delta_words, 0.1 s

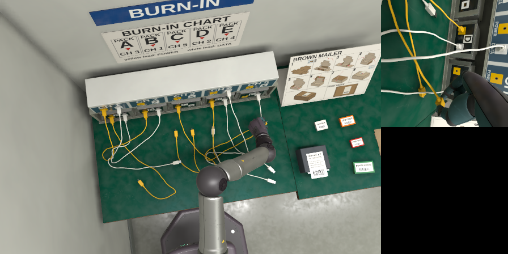R 340 1490 294, 57 72 38, -70 19 69, 3, tips 15 33 124, 16 59 125, 6 44 63, -10 41 57, -22 41 52. Base. Camera 1581, 0 98 19, 100 0 0

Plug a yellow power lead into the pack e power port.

R left 24 down 7 away 20 tipnear 4 ccw 18 tipright 5 close 3t501514496i502486495m500501499r499501500l500500500 B500500500
